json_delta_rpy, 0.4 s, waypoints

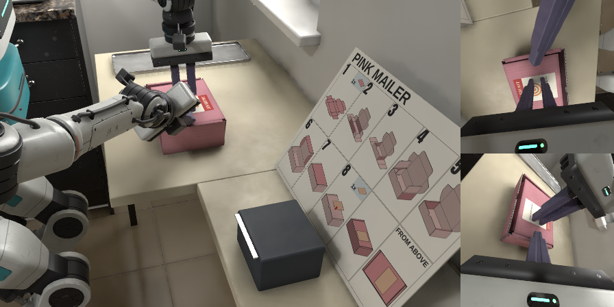R 480 -124 82, 43 70 -57, 81 -2 59, 0. L 487 -61 78, 3 1 -100, -100 2 -3, 18. Base. Camera 337 -970 607, 22 78 -59, 96 -27 1

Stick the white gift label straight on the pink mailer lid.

{"right": {"position": {"x": -0.3, "y": -1.3, "z": -8.8}, "rotation": {"roll": -0.7, "pitch": 0.9, "yaw": 0.0}}, "left": {"position": {"x": -0.1, "y": -5.6, "z": 2.4}, "rotation": {"roll": -0.5, "pitch": 0.2, "yaw": -0.1}, "grip": 0.45}, "base": {"forward": 0.0, "left": 0.2, "turn_left": 0.0}}
